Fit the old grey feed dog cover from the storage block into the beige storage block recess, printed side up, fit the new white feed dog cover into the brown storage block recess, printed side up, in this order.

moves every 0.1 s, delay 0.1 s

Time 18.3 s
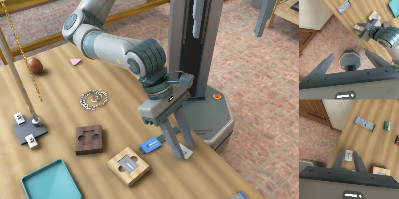C545 R524651351538587467435500424037e449614439 L544584384500600500400500497128e622528414

R501502501
hold
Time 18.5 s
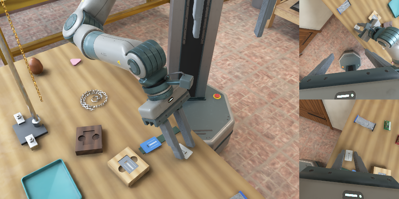C545 R524651351538587467435500424037e449614439 L544584384500600500400500497128e622528414

hold
hold
R501500501500500500496
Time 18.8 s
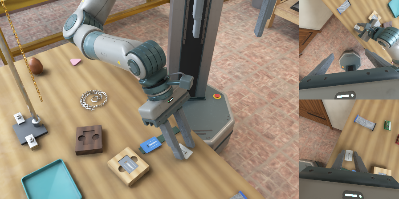C545 R524651351538587467435500424037e449614439 L544584384500600500400500497128e622528414

hold
R501500501500500500496
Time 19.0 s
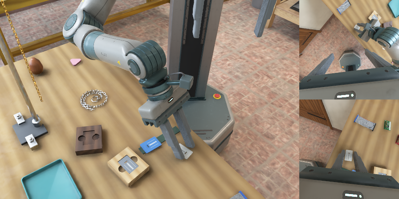C545 R524651351538586467435500424033e449614439 L544584384500600500400500497128e622528414

R501500501500500500496
hold
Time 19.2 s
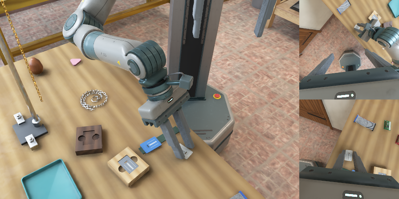C545 R524651351538586467435500424030e449614439 L544584384500600500400500497128e622528414

R501500501500500500496
hold
R501500501501500500496
hold
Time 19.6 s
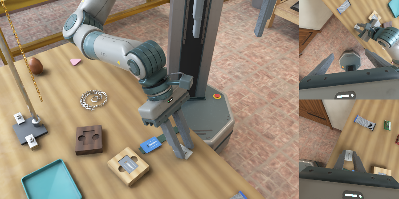C545 R524651351538586467435500424029e449614439 L544584384500600500400500497128e622528414

R501500501500500500505
hold
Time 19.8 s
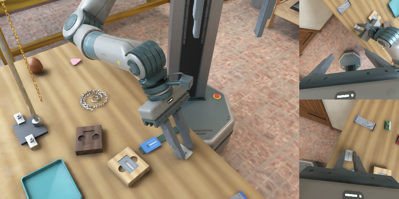C545 R524651351538587467435500424029e449614439 L544584384500600500400500497128e622528414

hold
hold
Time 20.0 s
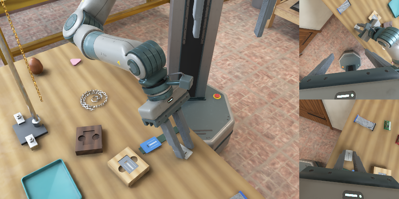C545 R524651351538586467435500424029e449614440 L544584384500600500400500497128e622528414

R501498501
R501496501
R501493501
R500490501
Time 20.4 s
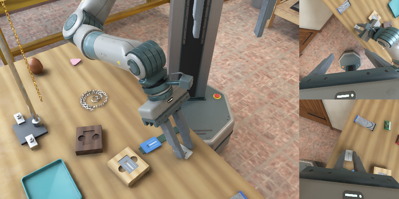C545 R524651351538586467435500424029e448614439 L544584384500600500400500497128e622528414

R496485502500503500500
R489481503500507500500
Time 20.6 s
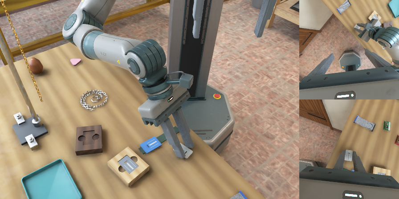C545 R524650351538586467435500424029e448613439 L544584384500600500400500497128e622528414

R476478504500512499500
R463478505500516498500
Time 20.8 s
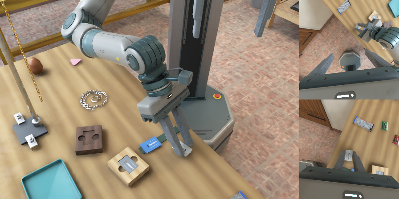C545 R522647352537586466431500427029e446612440 L544584384500600500400500497128e622528414

R448480507500518498500
R438482509500519498500
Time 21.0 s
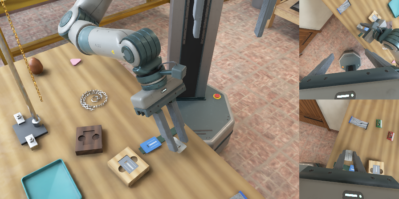C545 R516643352534586462425501434029e441612443 L544584384500600500400500497128e622528414

R432485510500519498500
R429489510500519498500
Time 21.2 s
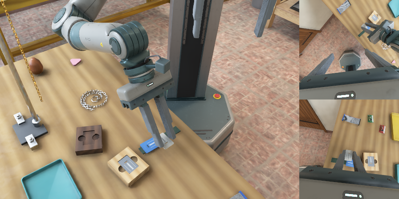C545 R505641353531585459419502442029e435611447 L544584384500600500400500497128e622528414

R428492510500519498500
R428495510500519498500
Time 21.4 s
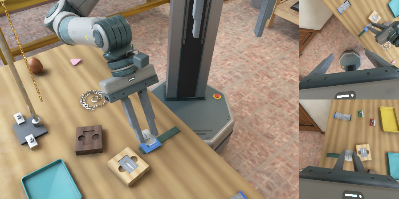C545 R494639355528585456413503451029e428610453 L544584384500600500400500497128e622528414

R432497510499519498500
R437500509499519499500
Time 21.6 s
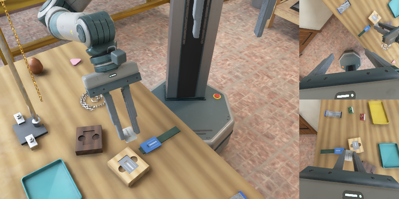C545 R482639356524585453408504461029e423608458 L544584384500600500400500497128e622528414

R445502508499518499500
R455504506499516499500
